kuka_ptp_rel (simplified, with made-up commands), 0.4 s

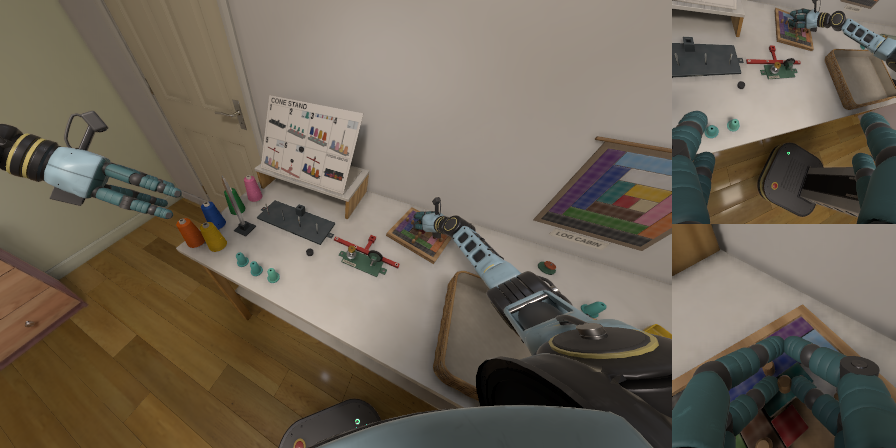R joints 25 39 -14 45 75 -22 53, 626 -538 60, 80 -8 -59, -10 -99 0, 0, tips 19 -6 131, 19 7 130, -19 12 131, -19 -12 131. L joints 74 51 -49 84 -63 90 -108, 523 175 435, 2 -74 -68, -82 -40 41, 112, tips 19 66 131, 19 -66 131, -19 -66 131, -19 66 131. Torso joints 778. Base. Camera 130 -25 699, 65 -21 -73, -31 -95 0

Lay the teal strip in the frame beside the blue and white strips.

R: PTP_REL {A1 1.36, A2 -1.55, A3 0.69, A4 -3.28, A5 2.69, A6 0.32, A7 -5.04}
